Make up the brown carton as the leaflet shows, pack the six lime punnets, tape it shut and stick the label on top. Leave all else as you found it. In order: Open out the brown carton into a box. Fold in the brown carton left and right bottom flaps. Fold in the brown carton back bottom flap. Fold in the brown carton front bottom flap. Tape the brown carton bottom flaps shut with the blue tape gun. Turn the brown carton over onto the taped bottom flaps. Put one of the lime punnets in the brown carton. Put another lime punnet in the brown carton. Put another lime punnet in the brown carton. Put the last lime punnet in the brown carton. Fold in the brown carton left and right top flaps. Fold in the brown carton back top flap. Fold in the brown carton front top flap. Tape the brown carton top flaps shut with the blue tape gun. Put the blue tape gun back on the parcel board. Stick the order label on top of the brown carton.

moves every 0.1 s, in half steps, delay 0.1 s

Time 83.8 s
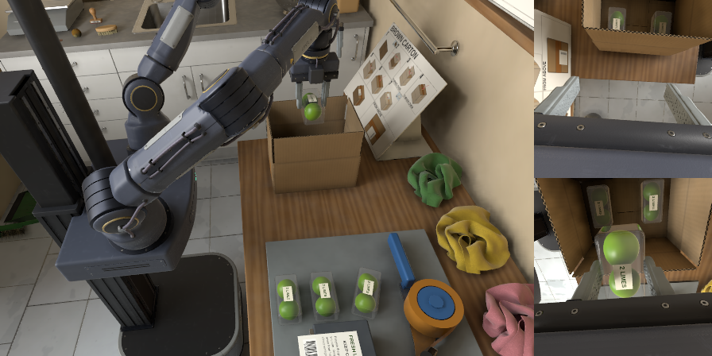C544 R522632454499600500600501508051e479586389 L530628503502593462400500494110e451579516

R504500525
hold
hold
hold
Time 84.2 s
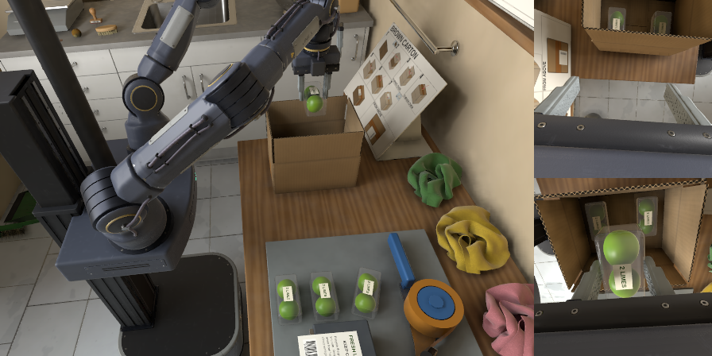C544 R522632457500600500600500508052e479587393 L530628502502593462400500494110e451579516

R497498500
R497524502
R498574507
R497614512e528540490
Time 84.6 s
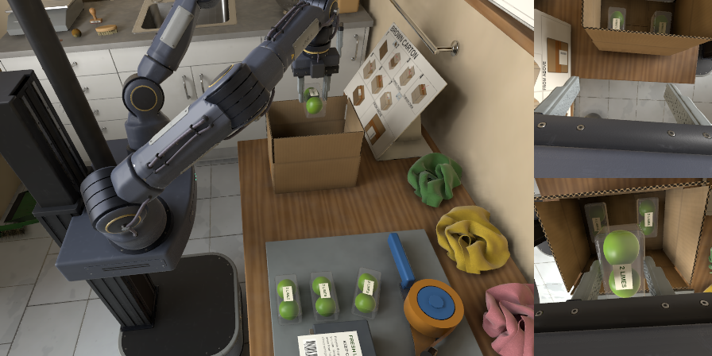C544 R522639458500600500600500508052e481589392 L530628503502593462400500494110e451579516

R498626514e530548496
R497628515e528550503
R497626515e525552508
R496624514e524556511
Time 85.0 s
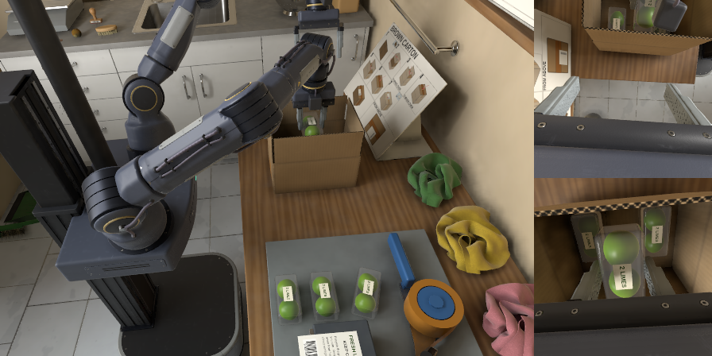C544 R522666462500600500600500508052e486599393 L530628503502593462400500494110e451579516

R496624508e522556511
R498606501e517550509
R499586498e513544507
R499552498502500499510e509530505
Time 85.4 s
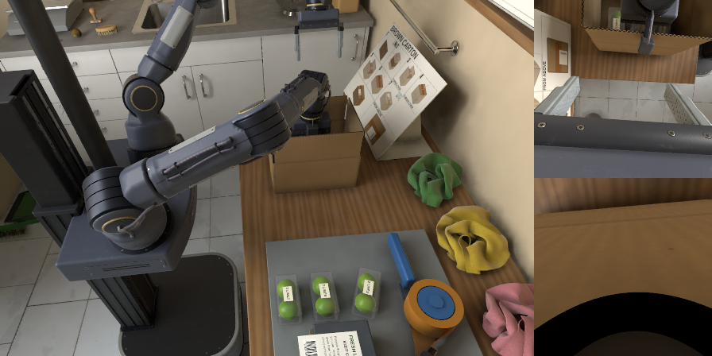C544 R522689463499600500600501508052e490610395 L530628503502593462400500494110e451579516

R498520497502500499508
R498504497
hold
hold
hold
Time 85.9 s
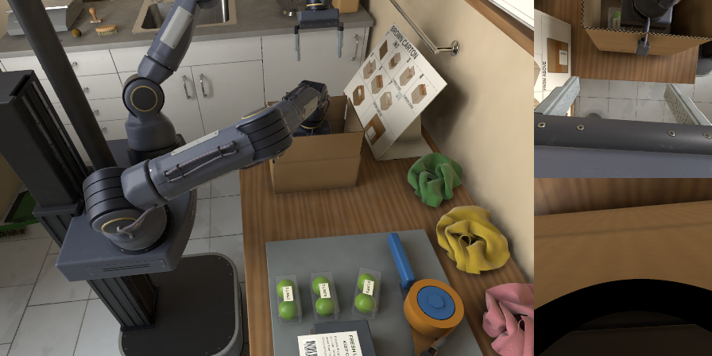C544 R522692463500600500600500508052e491611394 L530628503502593462400500494110e451579516

hold
hold
hold
hold
R498448497
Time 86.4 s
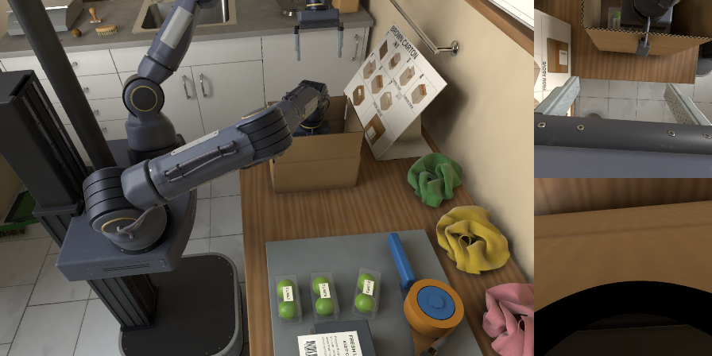C544 R522692463500600500600500508060e491611394 L530628503502593462400500494110e451579516

R498396497
R499370493
R499374486e483450491
R499374480e481454489
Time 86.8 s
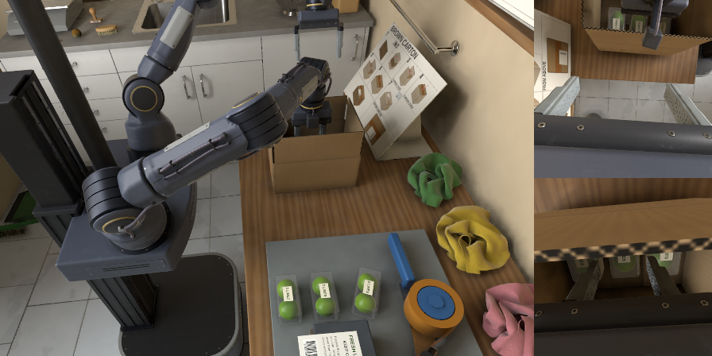C544 R522669462500600501600500508060e487600392 L530628503502593462400500494110e451579516

R501372479e479456493
R500374477e480460501
R500382472498500501503
R501426440
